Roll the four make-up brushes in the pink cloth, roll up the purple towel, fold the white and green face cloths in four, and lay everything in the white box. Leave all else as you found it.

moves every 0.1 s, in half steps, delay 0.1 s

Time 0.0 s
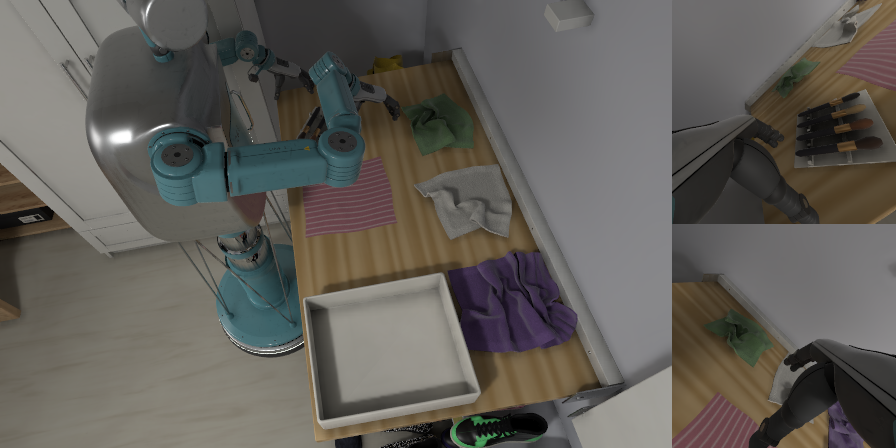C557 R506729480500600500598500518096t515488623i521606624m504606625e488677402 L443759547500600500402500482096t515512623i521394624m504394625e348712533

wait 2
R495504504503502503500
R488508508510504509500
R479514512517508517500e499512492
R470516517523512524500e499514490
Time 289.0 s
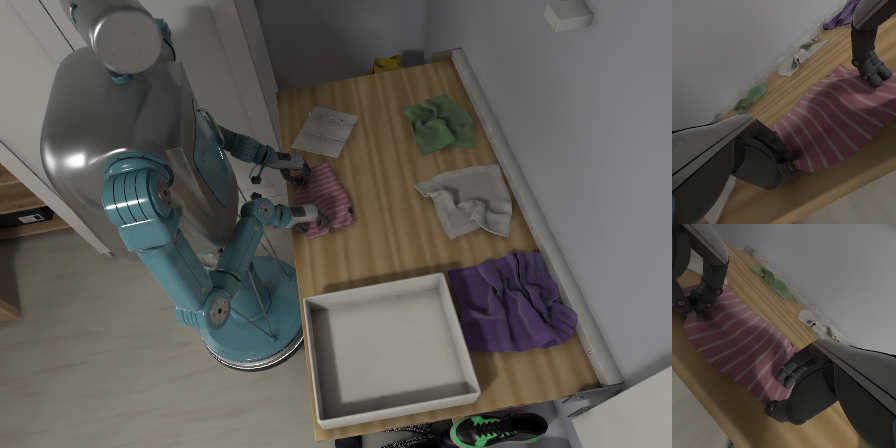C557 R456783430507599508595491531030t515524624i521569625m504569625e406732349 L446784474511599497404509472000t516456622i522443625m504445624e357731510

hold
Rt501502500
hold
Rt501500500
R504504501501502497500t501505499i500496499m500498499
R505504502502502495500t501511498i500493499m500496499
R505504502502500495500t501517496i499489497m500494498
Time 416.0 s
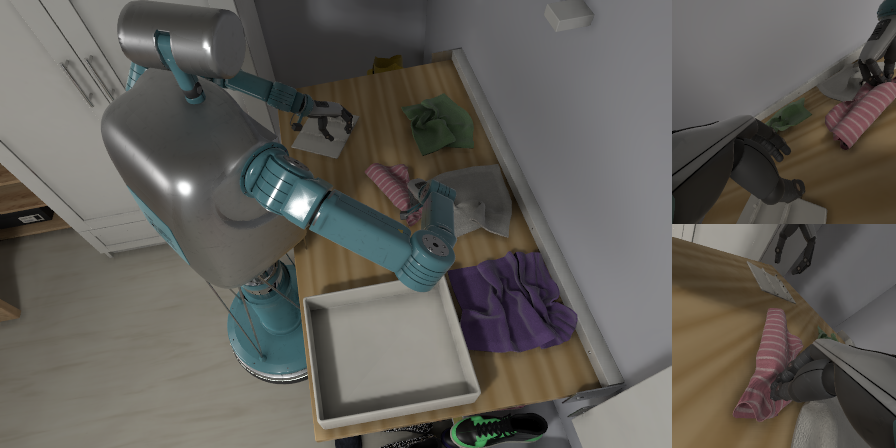C557 R533781441500600503482497598000t516542625i522552625m505552626e525701354 L480759499521598493408518464040t515481624i521426626m504426626e384715531

Rt499494499i500506500m499506499
Rt500495499i499506500m499505500
Rt500498499m499504500
Rm500501500
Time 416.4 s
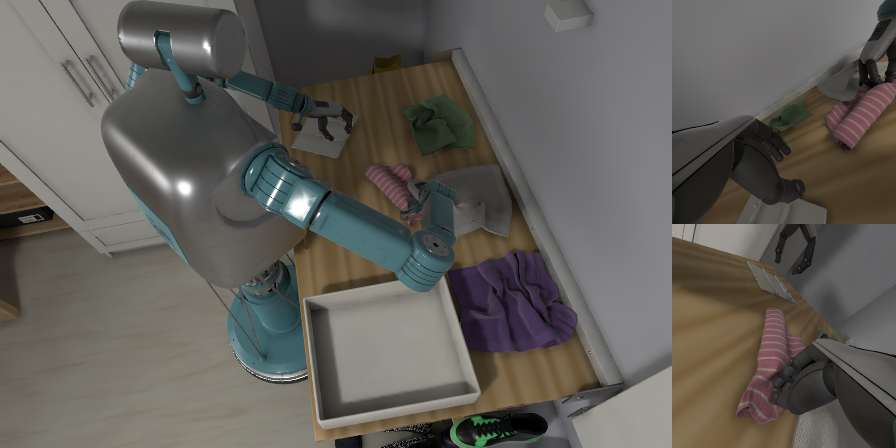C557 R533781441500600503482497598005t515537624i521556625m504557625e525701354 L480759499521598493408518464040t515481624i521426626m504426626e384715531

Rt500497500i500506500m500502500
Ri500506500
Rt500495500i500509500m500504500
R502500499t500496500
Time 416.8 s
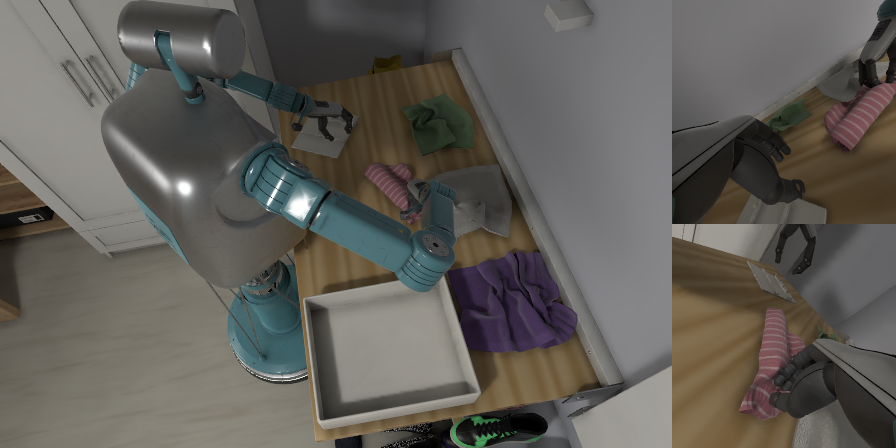C557 R533781441500600503482497598013t515533624i521563624m504560625e525701354 L480759499521598493408518464040t515481624i521426626m504426626e384715531

Rt500495500i500508500m500505500
R504500499i500506501
R504498499501502502500t500496500i500507500m500504500
R503496497i500505501
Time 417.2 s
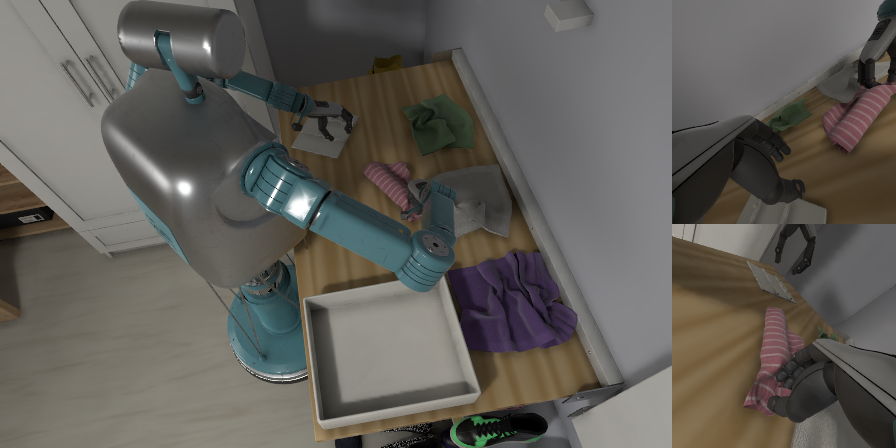C557 R534781441499600503482497598022t515529624i521569625m504564625e525701354 L480759499521598493408518464040t515481624i521426626m504426626e384715531

R503490497t500496500i500504500m500504500
R506482498499504503500i500499500
R508474497499506503500t500496500i500498500m500503500
R509468495499506504500i500497500
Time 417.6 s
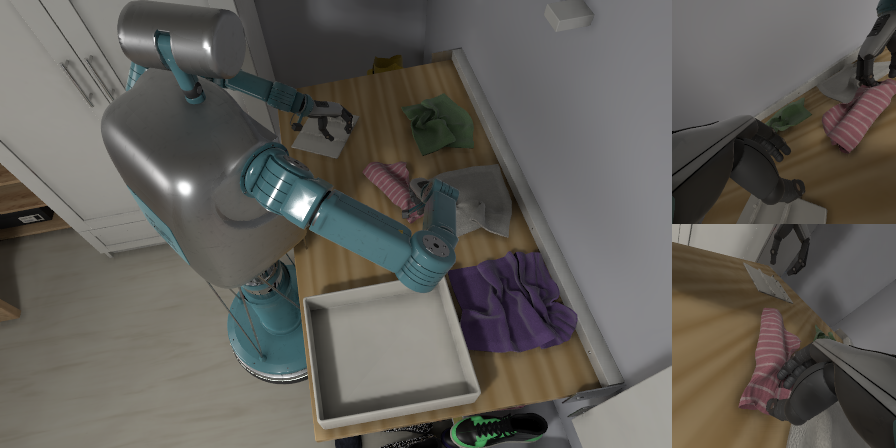C557 R535777440498600503485497599029t515526624i521571625m504568625e525699353 L480759499521598493408518464040t515481624i521426626m504426626e384715531

R507468491499508504500t500497500i501500500m500503500
R505470490499510504500i500501500
R499472485501514502500t500496500i500503500m500504500
R492472477501518502500
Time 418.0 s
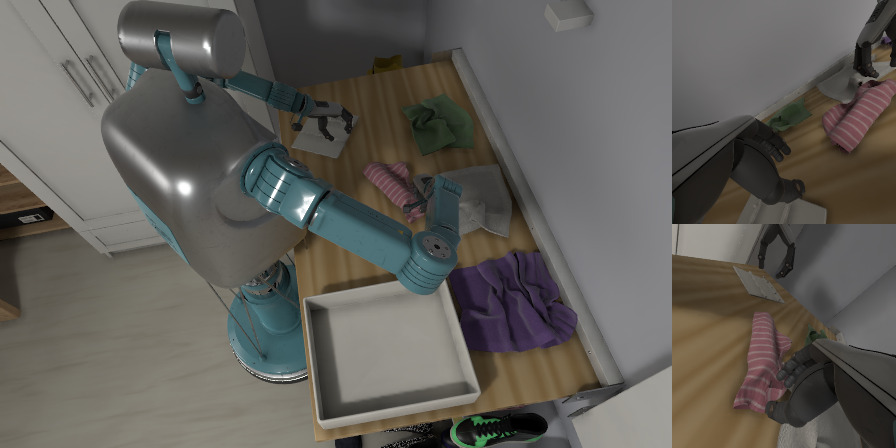C557 R536771438496600503492496600034t515523624i521571625m504571625e525695349 L480760499521598493408518464040t515481624i521426626m504426626e384715531

R483472466501524504500t501495500i500504500m500504500
R476474458501530504500
R470474451501534504500t500495500i500505500m500505500
R466474446501538504500
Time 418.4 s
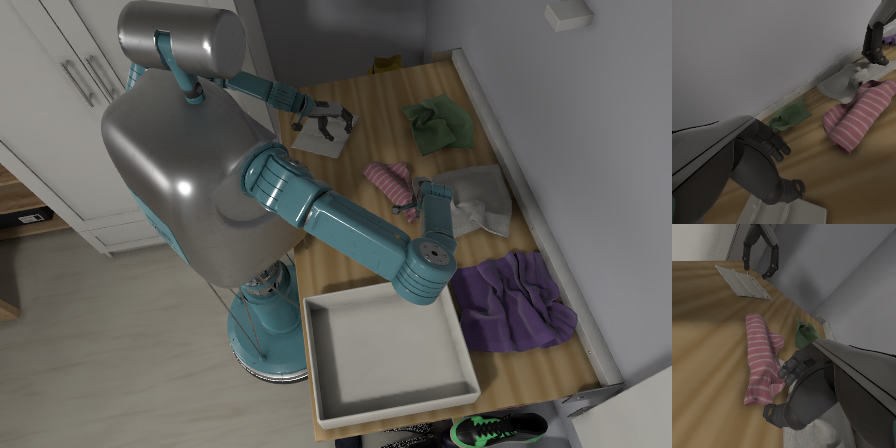C557 R531765429495600505513496599043t515518624i521576625m504576625e522685340 L480760499521598493408518464040t515481624i521426626m504426626e384715531

R465476449502536506500t500496500i500504500m500504500
R470480458503530503500i500502500
R480488473501520504500
R492494488501510502500
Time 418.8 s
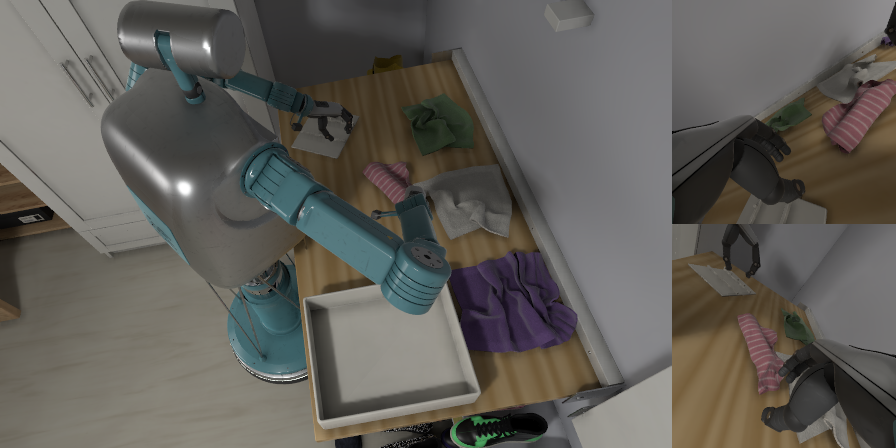C557 R525761420493599508534495594050t515514624i521579625m504580625e518675333 L480759499521598493408518464040t515481624i521426626m504426626e384715531

hold
hold
hold
R500496500 L500494500e494512489
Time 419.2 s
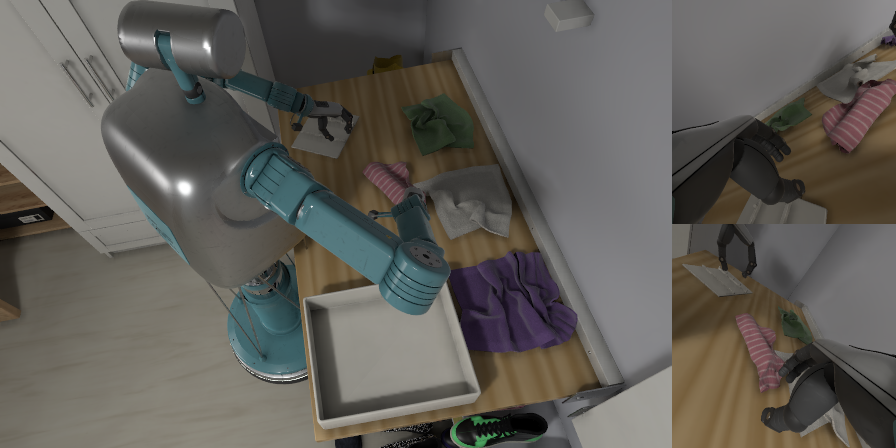C557 R525761420493599508535495594050t515514624i521579625m504580625e517675333 L480759499521598494408518464040t515481624i521426626m504426626e384715531

R500482500e497484499 L502480499e484524467
R500464500e497468497 L500464500e477524449
R500452500e497458497 L498452501e478514444
R500452500e497458497 L498454501e482506445
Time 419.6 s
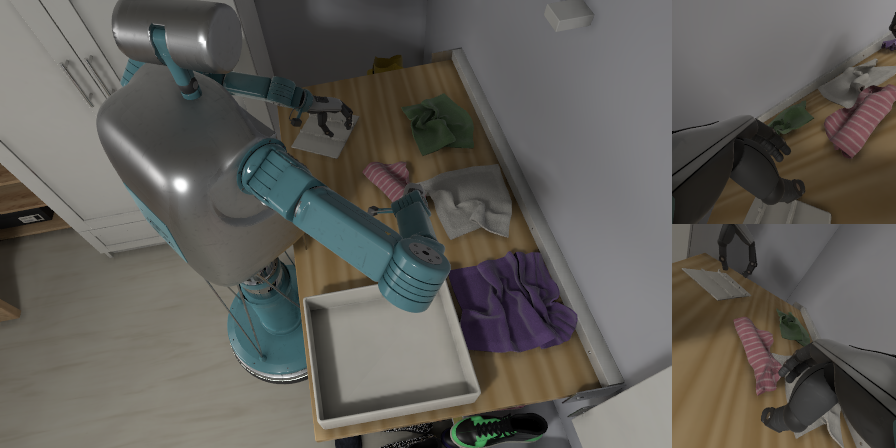C557 R525753420494599508535495594050t515514624i521579625m504580625e517669333 L480751499521597493408518464040t515481624i521426626m504426626e381719523

R500460500e497464497 L500462500e487502445
R500474500e497478499 L500476500e489506446
R500492500 L500492500e493514458
Le498514477
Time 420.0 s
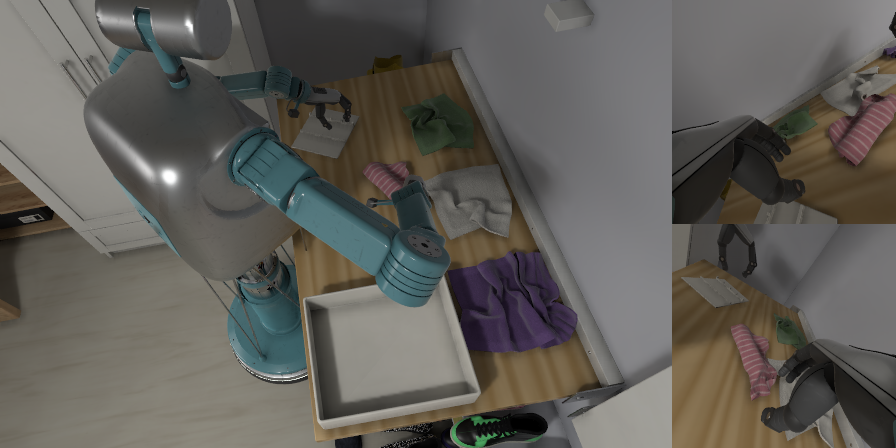C557 R525748420494599508535495594050t515514624i521579625m504580625e516664332 L480747499521597493408518464040t515481624i521426626m504426626e378720512

hold
hold
hold
hold
B499500495
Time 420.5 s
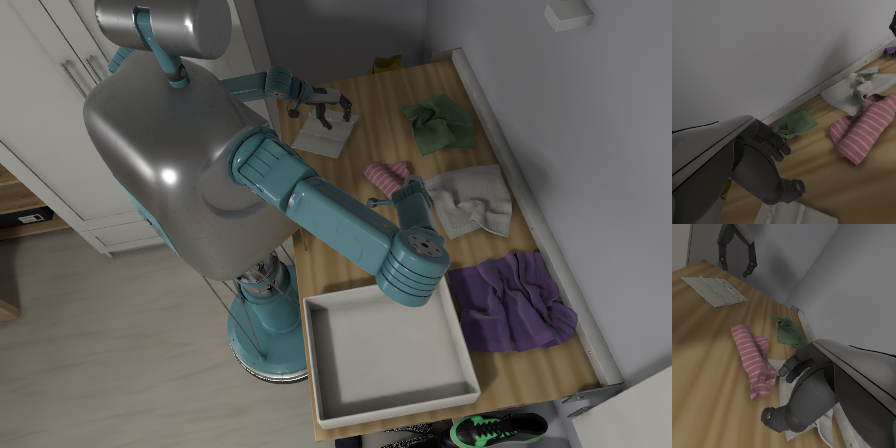C557 R525749420494599508535495594050t515514624i521579625m504580625e516664332 L480747499521598493408518464040t515481624i521426626m504426626e378721512

B498501484
B496501470
B494502458
B492502447
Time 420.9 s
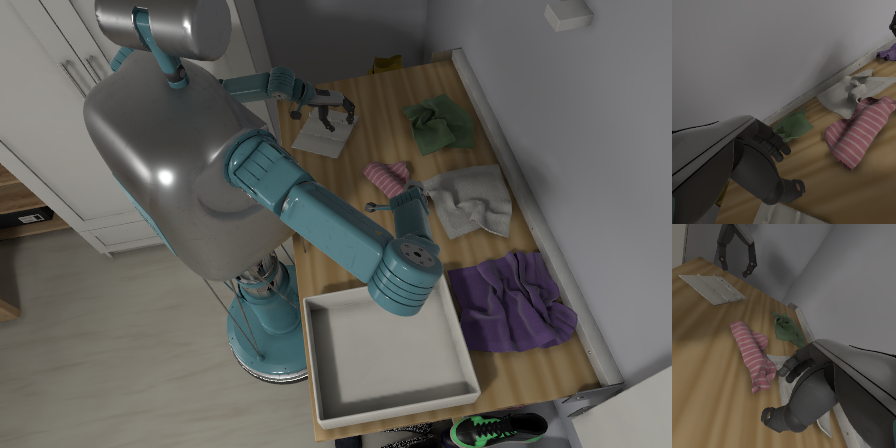C557 R524749410494599508542495591050t515514624i521579625m504580625e507664323 L485747492521598492406518472040t515481624i521426626m504426626e385721513

B491502438
B491503431
B491504427
B490503426
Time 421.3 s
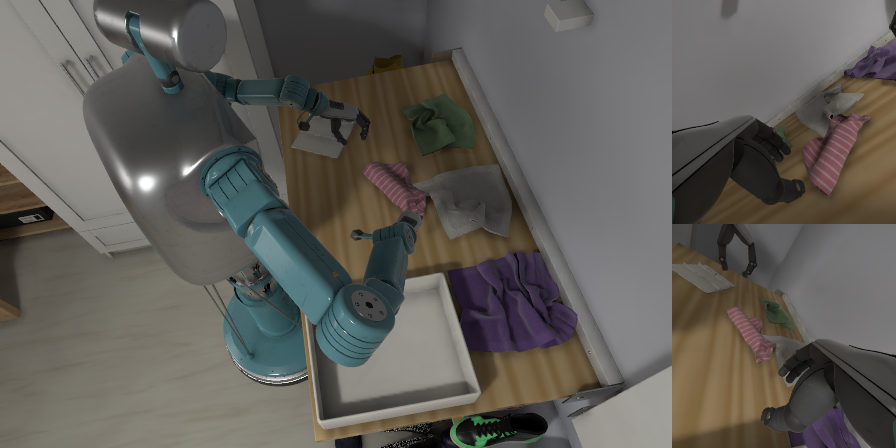C557 R516749385496599510560495580050t515514624i521579625m504580625e482664303 L495747473518598488402518492040t515481624i521426626m504426626e401721514

B490503427
B490503431
B491503437
B492502445
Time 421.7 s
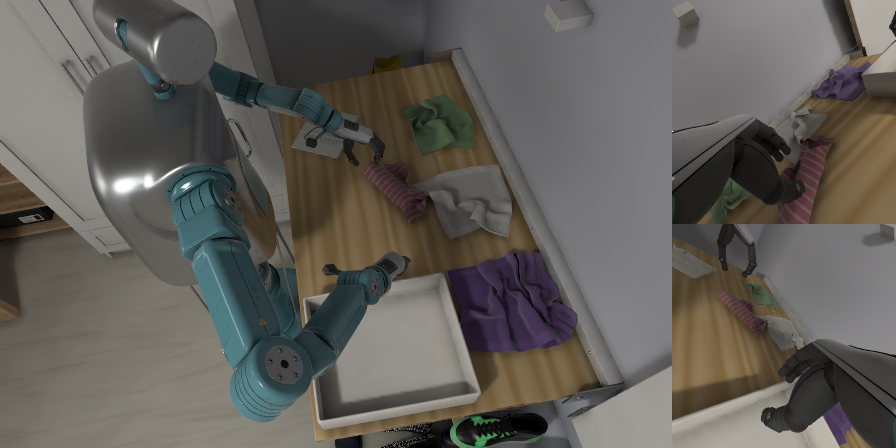C557 R503749361498599510575495566050t515514624i521579625m504580625e453664288 L501747452515598484402518513040t515481624i521426626m504426626e418721512

B494502454
B496501466
B498501480
hold
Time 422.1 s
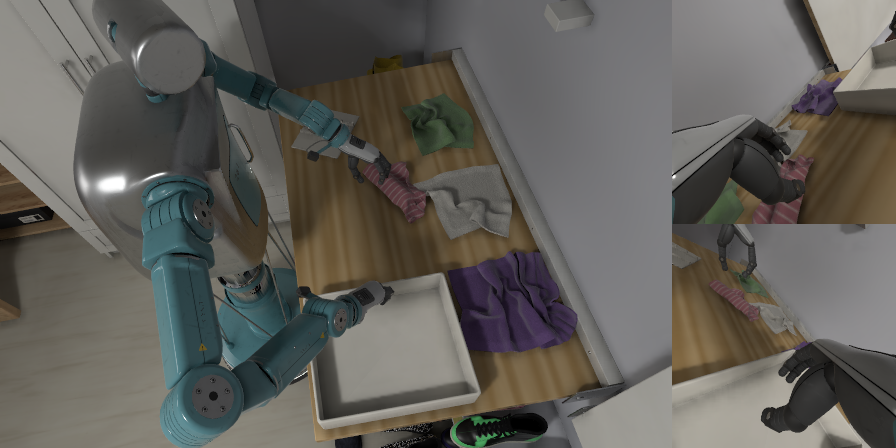C557 R495748350499599510582495557050t515514624i521579625m504580625e437664283 L502747441514598483404518523040t515481624i521426626m504426626e426721509

hold
hold
hold
L501500502
